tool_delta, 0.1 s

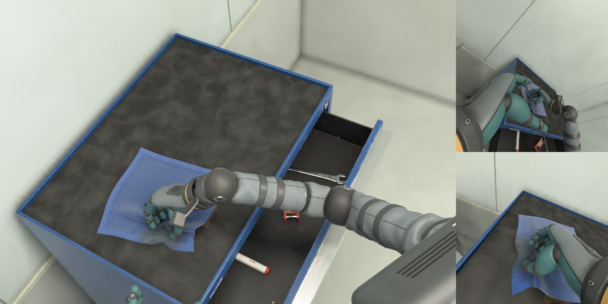R -228 966 507, -24 94 -22, -82 -8 56, 37, tips 15 21 124, 21 73 125, 4 74 125, -12 71 122, -27 72 109. L -178 805 288, 30 9 95, 95 -13 -29, 96, tips 15 12 123, 21 -106 124, 4 -106 125, -13 -107 122, -28 -104 102. Camera 1845, -7 81 59, 100 9 0

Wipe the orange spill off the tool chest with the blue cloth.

R499498505501501500499t500499500i500500500m500498500r500498500l500498500 L500500500
